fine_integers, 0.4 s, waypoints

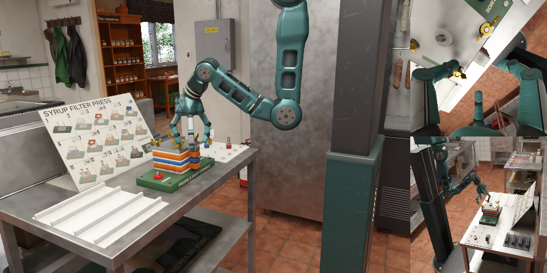R 364 94 136, 0 0 -100, -99 -11 0, 85, tips 0 -51 153, 43 25 153, -45 26 153. Base. Camera -231 902 435, 53 -80 -27, -84 -54 -4
36377,9441,13579,-23411,20942,-30,8463,0,-5056,15262,4292,2478,15274,-4479,2586,15282,0,0,0

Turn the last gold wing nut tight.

34016,9460,13378,-23423,20952,-14,9033,0,-5286,15247,4636,2711,15268,-4673,2703,15260,-1,0,-3
